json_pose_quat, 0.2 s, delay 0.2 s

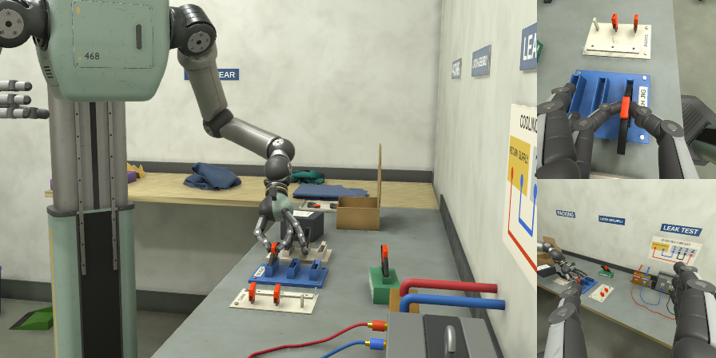R 454 -265 436, 42 91 -7, 89 -40 20, 126, tips 0 -75 145, 23 74 147, 0 74 147, -23 74 147. L 345 325 71, 52 -39 -76, -67 -74 -8, 2, tips 0 10 143, 23 -78 145, 0 -10 145, -23 -77 146. Base. Camera 1595 -495 477, -83 53 -15, 54 84 0
{"right": {"position": [0.454, -0.265, 0.436], "rotation": [0.307, -0.572, -0.456, -0.609], "gripper": 0.126, "thumb": [0.000, -0.075, 0.145], "index": [0.023, 0.074, 0.147], "middle": [0.000, 0.074, 0.147], "ring": [-0.023, 0.074, 0.147]}, "left": {"position": [0.345, 0.325, 0.071], "rotation": [0.090, 0.869, -0.352, 0.337], "gripper": 0.002, "thumb": [0.000, 0.010, 0.143], "index": [0.023, -0.078, 0.145], "middle": [0.000, -0.010, 0.145], "ring": [-0.023, -0.077, 0.146]}, "base": [0.000, 0.000, 0.000]}

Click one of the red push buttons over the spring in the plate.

{"right": {"position": [0.455, -0.264, 0.436]}, "left": {"position": [0.345, 0.325, 0.070], "rotation": [0.089, 0.869, -0.353, 0.336], "gripper": 0.024, "thumb": [0.000, 0.025, 0.141], "index": [0.023, -0.099, 0.132], "middle": [0.000, -0.017, 0.144], "ring": [-0.023, -0.099, 0.132]}}
